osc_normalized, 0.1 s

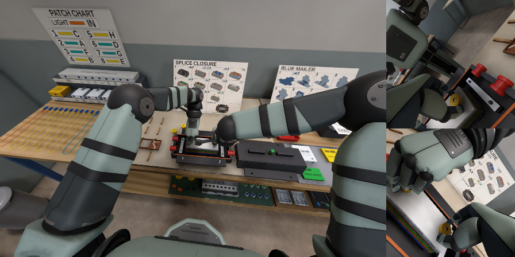R 481 -54 97, 0 0 -100, 100 0 0, 13, tips 14 21 105, 12 57 105, 6 38 53, -9 36 47. L 481 58 97, 0 -1 -100, 100 0 0, 13, tips 13 -22 105, 13 -58 105, 5 -38 53, -8 -36 46. Base. Head 6 49. Camera 133 8 583, 65 7 -75, 10 -99 0

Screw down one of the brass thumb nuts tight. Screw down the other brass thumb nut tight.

[0.000, 0.000, 0.000, 0.000, 0.001, 0.049, 0.52, 0.000, -0.011, 0.000, 0.000, 0.011, 0.000, 0.000, 0.000, 0.000, 0.000, 0.000, 0.000, 0.002, 0.002, 0.000, 0.000, 0.001, 0.048, 0.57, 0.000, 0.007, 0.000, 0.000, -0.007, 0.000, 0.000, 0.000, 0.000, 0.000, 0.000, 0.000, 0.000, 0.000, 0.000, 0.000, 0.000]
